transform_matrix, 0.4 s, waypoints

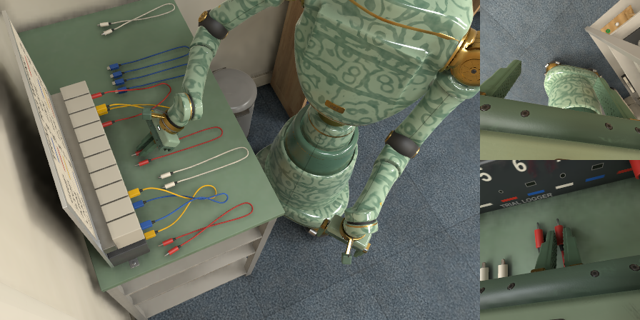R 508 -430 860, 58 -41 -70, -57 -82 0, 11. L 431 198 789, 0 0 -100, 0 -100 0, 110. Base. Camera 934 41 2041, -42 -16 -89, -50 87 8
right matrix: 0.579 -0.569 0.584 0.508 -0.398 -0.822 -0.407 -0.430 0.712 0.004 -0.703 0.860; gripper: 0.011
left matrix: 1.000 0.000 -0.002 0.431 0.000 -1.000 0.000 0.198 -0.002 0.000 -1.000 0.789; gripper: 0.110
base: 0.000 0.000 0.000

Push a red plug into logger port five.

right matrix: 0.575 -0.576 0.581 0.533 -0.403 -0.818 -0.412 -0.407 0.712 0.003 -0.702 0.909; gripper: 0.000
left matrix: 1.000 0.000 -0.001 0.431 0.000 -1.000 0.000 0.198 -0.001 0.000 -1.000 0.789
